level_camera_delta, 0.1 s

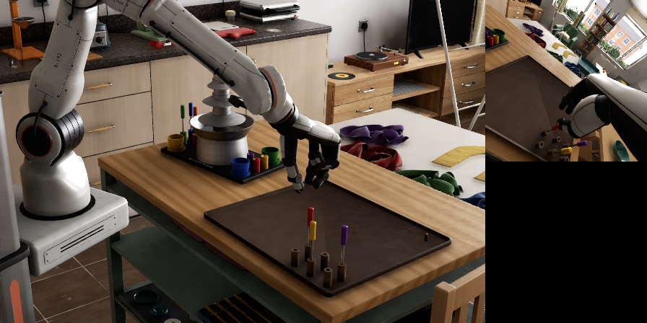R 147 634 1464, 6 100 4, 78 -8 63, 20, tips 21 46 177, 34 87 178, 9 87 178, -14 57 94, -30 56 84. Base. Camera 1703, 0 37 93, 100 0 0

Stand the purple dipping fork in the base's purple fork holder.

R531502452499510499499t499499500i500500500r500500500l500500500 B500500500
